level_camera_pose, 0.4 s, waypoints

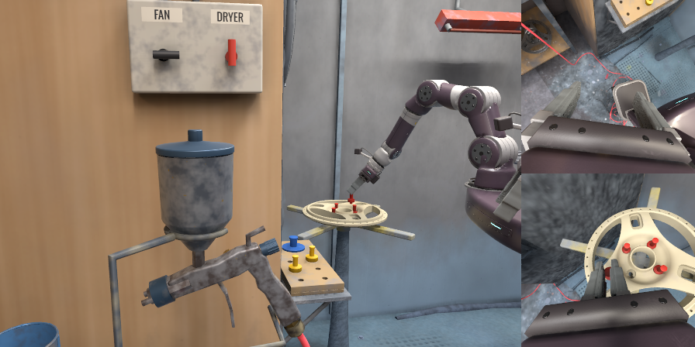R 368 369 1575, -61 77 19, 32 2 95, 14. L 462 202 729, -37 90 24, 53 0 85, 94. Base. Camera 473, 0 19 98, 100 0 0
R592592644439577519532502595014 L615550432463590524553500585094 B500500500

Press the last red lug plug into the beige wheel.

R597599656441577526541501591000 L615550432463590523553500585094
